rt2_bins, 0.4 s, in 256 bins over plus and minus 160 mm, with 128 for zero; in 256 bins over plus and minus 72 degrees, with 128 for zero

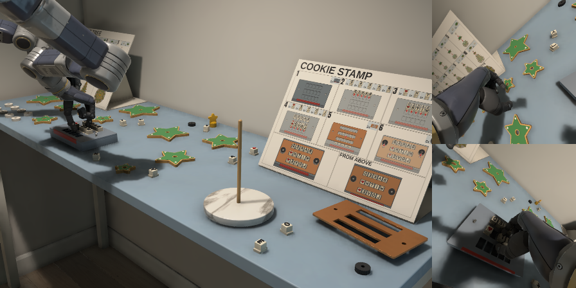R 390 98 44, 1 -1 -100, 100 0 1, 15, tips 15 24 124, 15 66 124, 6 43 70, -10 41 63, -22 40 57. L 468 319 88, 2 3 -100, -100 -1 -2, 21, tips 15 -22 125, 15 -72 125, 7 -44 74, -10 -40 66, -21 -39 60. Base. Camera -246 -1144 473, 65 67 -34, 72 -70 0

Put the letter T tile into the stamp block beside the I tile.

0 128 128 136 128 128 128 213 128 129 128 128 129 128 128 127 130 128 128 130 128 128 129 128 128 128 128 128 128 200 128 128 128 128 128 128 128 128 128 128 128 128 128 128 128 128 128 128
